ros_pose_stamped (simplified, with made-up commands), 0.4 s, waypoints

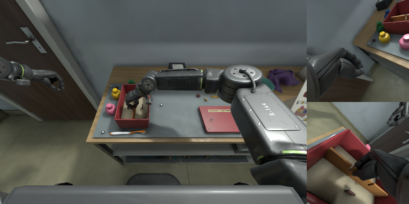R 471 106 828, 2 0 -100, 0 100 0, 0, tips 12 34 104, 20 45 105, 6 45 106, -9 36 47, -18 35 43. L 496 438 944, 0 0 -100, -94 34 0, 3, tips 12 -32 105, 20 -47 105, 6 -47 105, -8 -33 56, -18 -33 50. Base. Head 0 52. Camera 129 2 1311, 61 0 -79, 0 -100 0
right_pose: {position: {x: 0.4707, y: 0.1065, z: 0.8280}, orientation: {x: 0.001, y: 1.000, z: -0.001, w: 0.012}}
right_gripper: {position: 0.0000}
right_thumb: {thumb_x: 0.0118, thumb_y: 0.0336, thumb_z: 0.1042}
right_index: {index_x: 0.0196, index_y: 0.0454, index_z: 0.1051}
right_middle: {middle_x: 0.0055, middle_y: 0.0454, middle_z: 0.1057}
right_ring: {ring_x: -0.0087, ring_y: 0.0357, ring_z: 0.0473}
right_little: {little_x: -0.0183, little_y: 0.0350, little_z: 0.0431}
left_pose: {position: {x: 0.4957, y: 0.4382, z: 0.9442}, orientation: {x: 0.574, y: -0.819, z: 0.001, w: 0.000}}
left_gripper: {position: 0.0029}
left_thumb: {thumb_x: 0.0125, thumb_y: -0.0316, thumb_z: 0.1046}
left_index: {index_x: 0.0196, index_y: -0.0470, index_z: 0.1049}
left_middle: {middle_x: 0.0058, middle_y: -0.0471, middle_z: 0.1050}
left_ring: {ring_x: -0.0083, ring_y: -0.0334, ring_z: 0.0558}
left_little: {little_x: -0.0177, little_y: -0.0327, little_z: 0.0497}
base: {forward: 0.0000, left: 0.0000, turn_left: 0.000}
head: {pan: -0.001, tilt: 0.907}

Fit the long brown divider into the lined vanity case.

right_pose: {position: {x: 0.4708, y: 0.1030, z: 0.8253}, orientation: {x: 0.003, y: 1.000, z: 0.024, w: 0.012}}
right_thumb: {thumb_x: 0.0189, thumb_y: 0.0747, thumb_z: 0.0752}
right_index: {index_x: 0.0147, index_y: 0.0244, index_z: 0.0929}
right_middle: {middle_x: 0.0026, middle_y: 0.0205, middle_z: 0.0877}
right_ring: {ring_x: -0.0089, ring_y: 0.0351, ring_z: 0.0470}
right_little: {little_x: -0.0180, little_y: 0.0350, little_z: 0.0430}
left_pose: {position: {x: 0.4957, y: 0.4385, z: 0.9440}, orientation: {x: 0.574, y: -0.819, z: 0.000, w: 0.000}}
left_gripper: {position: 0.0030}
left_thumb: {thumb_x: 0.0123, thumb_y: -0.0322, thumb_z: 0.1040}
left_index: {index_x: 0.0200, index_y: -0.0464, index_z: 0.1053}
left_middle: {middle_x: 0.0058, middle_y: -0.0472, middle_z: 0.1051}
left_ring: {ring_x: -0.0083, ring_y: -0.0335, ring_z: 0.0560}
left_little: {little_x: -0.0173, little_y: -0.0327, little_z: 0.0504}
base: {forward: -0.0001, left: -0.0002, turn_left: 0.000}
